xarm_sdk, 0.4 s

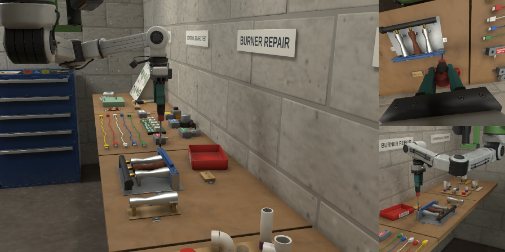R 720 238 244, 1 0 -100, -2 100 0, 31. Base. Camera 476 -1125 481, 25 94 -23, 97 -25 1
arm.set_servo_cartesian([719.5, 238.3, 244.3, -179.9, 0.4, -178.9])
arm.set_gripper_position(280)
base.move(0.0, 0.0, 0.0)

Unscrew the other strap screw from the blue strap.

arm.set_servo_cartesian([719.3, 241.1, 244.6, -180.1, 0.3, -234.5])
arm.set_gripper_position(2)
base.move(-0.1, 0.0, 0.0)
